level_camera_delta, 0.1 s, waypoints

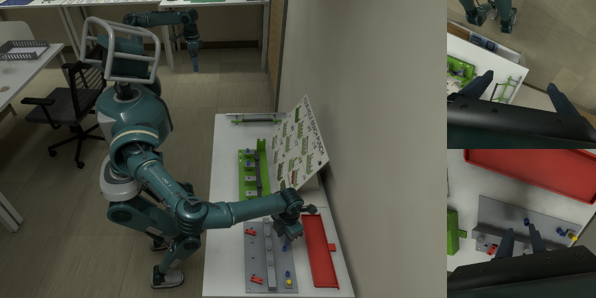R 171 942 572, 0 100 0, 48 0 -88, 30. L -162 650 1318, 0 100 0, -19 0 98, 110. Base. Camera 1007, -3 67 74, 100 4 0

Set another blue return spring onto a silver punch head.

R503504489500500499500 L500500500 B500500500
